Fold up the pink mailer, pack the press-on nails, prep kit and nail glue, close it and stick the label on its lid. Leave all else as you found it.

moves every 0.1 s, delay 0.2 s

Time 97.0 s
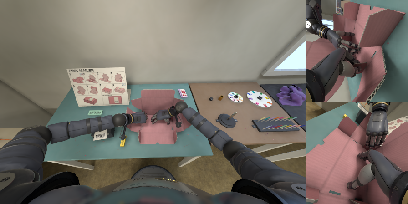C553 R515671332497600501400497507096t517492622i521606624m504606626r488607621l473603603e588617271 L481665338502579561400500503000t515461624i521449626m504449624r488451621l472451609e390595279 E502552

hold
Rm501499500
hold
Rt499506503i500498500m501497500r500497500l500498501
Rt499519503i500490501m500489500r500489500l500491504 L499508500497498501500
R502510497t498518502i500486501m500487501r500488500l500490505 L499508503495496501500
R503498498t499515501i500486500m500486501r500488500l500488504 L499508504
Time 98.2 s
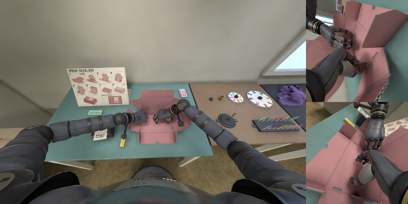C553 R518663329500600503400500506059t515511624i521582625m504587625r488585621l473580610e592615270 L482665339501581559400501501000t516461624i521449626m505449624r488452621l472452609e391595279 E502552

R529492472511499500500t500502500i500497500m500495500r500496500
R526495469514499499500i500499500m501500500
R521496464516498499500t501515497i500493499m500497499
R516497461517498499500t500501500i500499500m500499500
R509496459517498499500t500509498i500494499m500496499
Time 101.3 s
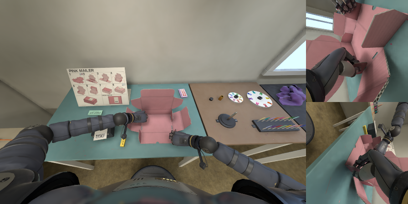C553 R536664302499585553400500498008t515533624i521556626m504555626r488558622l472562610e621604231 L481665339501581559400501500000t516461624i521449626m504449624r488452621l473452609e391596279 E502552

Rt500505500l500495499
Rt501509497i499495498m500497498r500494500l501493499
R500497504494500500500t502520491i499489494m500493496
R500494508487500499500t504530484i498484491m501490494r501494498
R500492511483500499500m501491495r501495497
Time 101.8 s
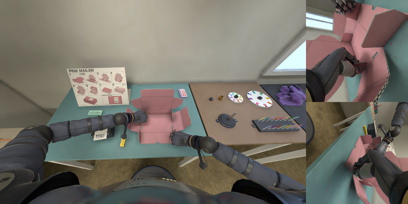C553 R536664302499586551400500498000t515537625i521551626m504551625r487550622l472551609e621604233 L481665339501581559400501500000t516461624i521449626m504449624r487451621l473452609e391596279 E502552

R499492512481500500500t503530486i497484493m501491496r501495497
R499492512481500500500r501496498
R499492513482501500500r501497499 Lt507472486i498524488r501503499l499500500
R499494514482501500500t503531485 Ll500501500
R499495514482501500500
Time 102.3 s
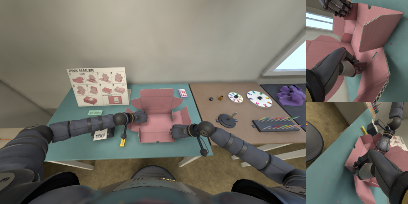C553 R536660305500597525400500497000t516537624i522550625m504549625r488548621l473549609e619604246 L481665339501581559400501500000t516461624i521448626m504449624r487451620l473452609e391596279 E502552

R499496515482501500500
R499498515481500500500
R498500515481500500500
R498501515482501499500
R498502516488501499500
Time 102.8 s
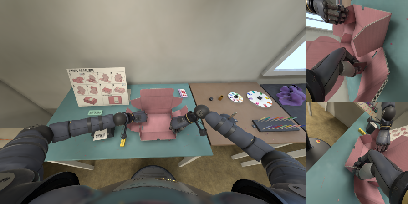C553 R536658311500600491400500497000t516537624i521549625m504549625r488549622l473549609e612605260 L481665339501581559400501500000t516460624i521448626m504449624r488451621l472452609e391596279 E502552

R499504518
R499507519i498487493m501493496r500495497
R499511519501501500500
R499514518 Lt507473487i498525487r500502499
R498517516
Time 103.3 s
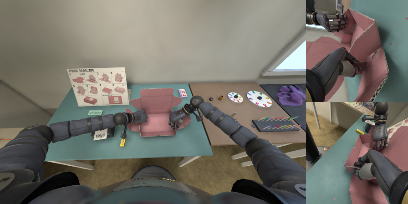C552 R536657318501596474400500497000t516537624i522549625m504550625r487550622l473550609e604606271 L481665340501581559400501500000t516460624i521448626m504449624r488451621l472452609e391596280 E502552

R498518513
R499519510502501499500
R500517505 L499509500503499501500
L499511500510498501500
L498510500508498501500
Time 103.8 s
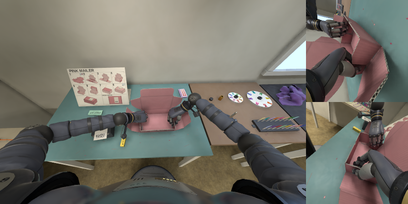C553 R535660326500597475400500498000t517537624i525548624m505550625r486551623l473549609e599607276 L481665340501580559400501500000t516461624i521448626m504449624r488451621l472452609e391597278 E502552

L497510501503499501500
R500512499
L498509502
R500512499
R500513502496499500500
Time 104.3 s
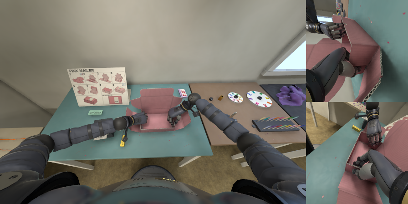C552 R535661326500597475400500498000t517537624i525548624m505550625r486551623l473549609e599607276 L481665340500574568400501499000t515461624i521449626m504449624r487451621l472452609e392602273 E502552

R501514506491497499500 Ll502501499
R501514507491497499500
R501514506494499499500
R501513503497500499500
hold
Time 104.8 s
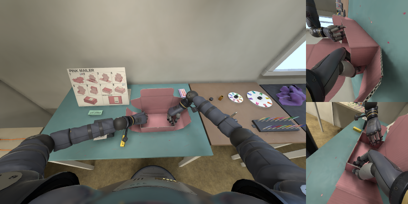C553 R535662328502594465400500494000t517538624i525549624m505550625r486551622l473549609e594606281 L481665339500574568400501499000t515461624i521449626m504449624r487451621l473452609e392602273 E502552

Lt506473488r501502499
hold
hold
L498510502504499501500
L498512501512498501500
L498512501516497501500
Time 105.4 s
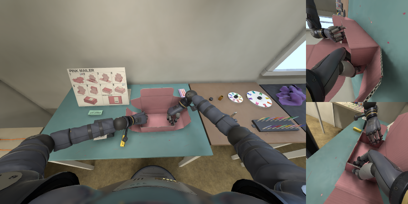C552 R535662329502593463400500494000t518538624i526549624m505550625r486551622l473549609e592606283 L481665340500573569400501498000t515461624i521449626m504449624r488451621l473452609e392602273 E502552

L498513502516496502500
L497512502511497502500i497523488m500503498r500502499l500499500
L496511503
hold
hold
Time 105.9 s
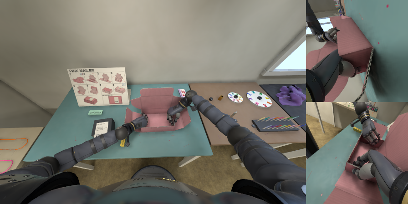C552 R535662329502593463400500494000t518538624i526549624m505550625r486551622l473549609e592606283 L481666340496554584400501495000t515462624i522450626m504449624r488450621l473452608e397615256 E502552

L496511504503499501500i497522489m500502499
L496512504505499502500
L496512503t503469485i497518492m500505497r501504498
hold
hold
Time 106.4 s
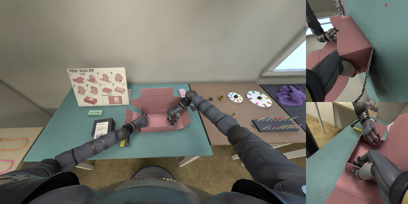C552 R535662329502593463400500494000t518538624i526549624m505550625r486551622l473549609e592606283 L481666340496553585400501494000t516461624i521449626m504449624r488450622l473452608e398617254 E502552

R501511500
hold
R501511500501500500500t501523490i494489495m500493496r502496498
R501510499507500500500t500508498i498497499m500498499r501499499
R501508498514501500500t500499500i501500500m500501500r500501500l500501500
R501505496520501500500t500498500i503501500m500502500r499502500l500502500
R501500495524501501500t500497500i502503500m500504500r499504500l500504500
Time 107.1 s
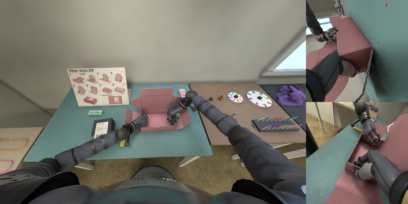C552 R535662329502594467400499493000t518538624i523550625m505551625r487551622l473549609e593606282 L481666340495553585400501494000t515461624i523449626m504449624r488450621l473452608e397616254 E502552

R501496496523500502500t500497500i502505500m500505500r500505500l500505500 L496512503
R500492497519500501500t499488500i501514500m500511499r500516500l499516501
R499485499514500501500t498481500i499521500m500522500r500518500l500520501
R499478501509500501500t498478500i497524500m499524500r501520500l498524501
R501474502506500500500t499487500i497518500l500517500
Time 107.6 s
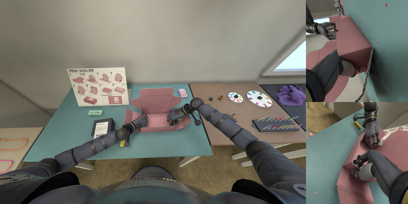C552 R535660327500600505400500494011t517531624i527557625m505557625r486558622l473557609e606607267 L481666339495553585400500494000t515461624i523449626m504449624r488450621l473452608e397616254 E502552

R503473502506500500500t499494500i497510500m499509500r501511499l500512499
R510473505506500500500i497504500
R518474509505500500500r500504500
R525477513504500501500
R531481514504500501500i499500500
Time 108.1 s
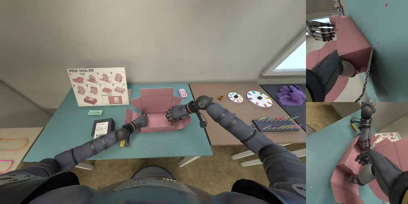C552 R537646328499598520400500494056t515511624i523582625m504582625r487582621l472584609e613603264 L481666339495553585400500494000t515461624i523449626m504449624r488450621l473452608e397616254 E502552

R534486514504500500500
R536490514505500500500
R537496514506500500500
R538502513507500500500
R538507510508500500500
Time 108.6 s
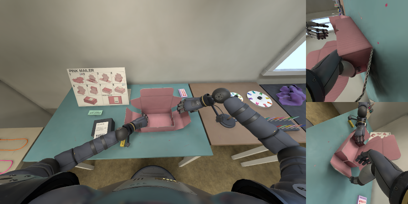C552 R555635335498596529400500494056t515511624i521582625m504582625r487583622l472584609e621594260 L481666339495553585400500494000t515461624i523449626m504449624r488450621l473452608e397616254 E502552

R536510508508500500500
R522508506505500500500
hold
hold
hold
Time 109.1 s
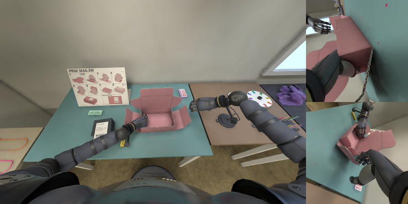C552 R573638340497591542400500494056t515511624i521582625m504582625r487583622l472584609e626591252 L481666339495553585400500494000t515461624i523449626m504449624r488450621l473452608e397616254 E502552

hold
hold
R499501502
R498501502
hold
hold
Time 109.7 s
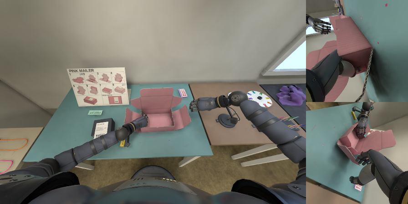C552 R573638340498591542400500494056t515511624i521582625m504582625r487583622l472584609e627591252 L481666339495553585400500494000t515461624i523449626m504449624r488450621l473452608e397616254 E502552

hold
R497511503504500503500
R495521503507500506500
R495525502508500506500
R494522502509501506500
R487512501506501509500
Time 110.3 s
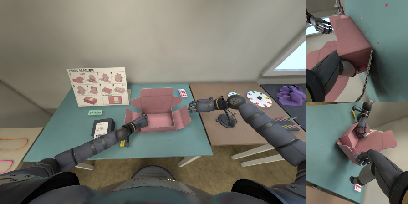C552 R572642340494588547400496494056t515511624i521582625m504582625r487583622l472584609e626593249 L481666339495553585400500494000t515461624i523449626m504449624r488450621l473452608e397616254 E502552

R479502500502501512500
R475497501501500513500
R472497500501500513500
R463498500501500512500i501501501e488515500
R453500499500500510500
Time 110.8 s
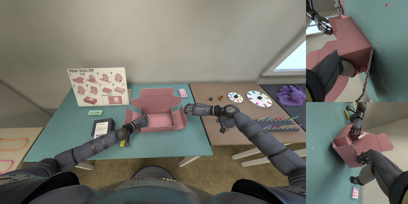C552 R563646340478581555403478494056t515511624i521582625m504582625r487583622l472584609e621601245 L481666339495553585400500494000t515461624i523449626m504449624r488450621l473452608e397616254 E502552

R453506500499500508500
R458515500499500506500i500501500
R467518500500500502500
R474516500500500498500
R480512500500500495500
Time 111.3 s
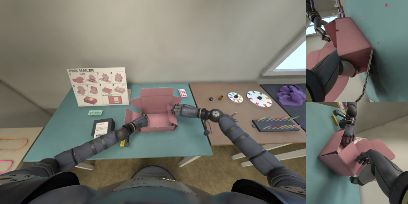C552 R540648339464575555408460495056t515511624i521581626m504582625r487583622l472584609e612611246 L481665339495553585400500494000t515461624i523449626m504449624r488450621l473452608e397616254 E502552

R484509501500500495500i501502500
R492505502i501502500
hold
hold
R498506502499500499500t500501500i500496500m500495500r500495500l500495500 L496509504501500500500
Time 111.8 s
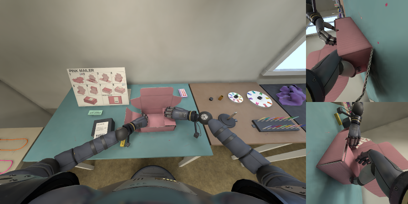C552 R531653338468577556406465494058t515510624i521583626m504582625r487583622l472584609e608614248 L481665339495553585400500494000t515461624i523449626m504449624r488450621l473452608e397616254 E502552

R497509503500500497500 L496506504499500500500
R497511503501500492500i500495500m500495500r500495500l500495500 L496506504
R498512504502500488500t501501500i500495500m500495500r500495500l500495500
R499512504503500485500i500499500m500495500r500495500l500495500
R499513503504501483500i500501500m500495500r500494500l500495500
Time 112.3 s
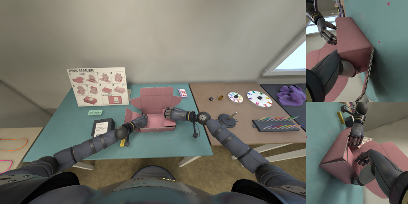C553 R530656338473578556404471494055t514509624i521581626m504578625r487578622l472580609e608613249 L481665339496554584400501494000t515461624i523449626m504449624r488450621l473452608e396615255 E502552

R501511504504501486500m500495500r500494500l500495500
R502509503503500490500m500495500r500494500l500495500
R502507503502500493500t500502500m499500500r500497500l500498500
R503506503501500496500t500509500i500496500m500499500r500501500l500501500
R504506503501500498500
